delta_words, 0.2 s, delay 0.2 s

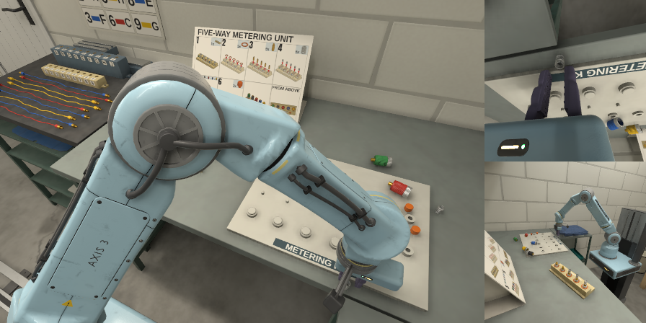R 176 554 224, 1 100 1, -91 0 42, 19. Base. Camera 599, -4 70 71, 100 5 0

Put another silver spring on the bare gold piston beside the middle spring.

R left 2 down 11 near 2 tipnear 1 B500500500
